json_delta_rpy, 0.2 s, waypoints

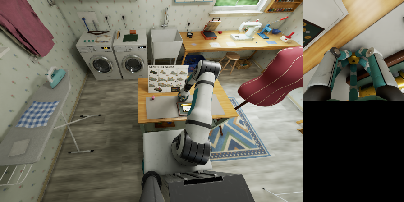R 594 -204 25, 0 0 -100, -100 2 0, 28, tips 0 -22 146, 21 -7 146, 14 18 147, -13 18 146, -21 -6 147. Base. Camera 4 194 941, 53 -5 -84, -9 -100 1

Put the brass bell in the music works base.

{"arm": {"position": {"x": -4.8, "y": -3.2, "z": 19.6}, "rotation": {"roll": -0.1, "pitch": -0.1, "yaw": 1.5}, "grip": 0.09, "thumb": {"thumb_x": 0.0, "thumb_y": 10.1, "thumb_z": -4.9}, "index": {"index_x": -14.3, "index_y": 5.0, "index_z": -7.6}, "middle": {"middle_x": -10.2, "middle_y": -13.8, "middle_z": -8.6}, "ring": {"ring_x": 9.1, "ring_y": -12.6, "ring_z": -7.7}, "little": {"little_x": 16.5, "little_y": 4.4, "little_z": -8.0}}, "base": {"forward": -0.1, "left": 0.0, "turn_left": 0.0}}
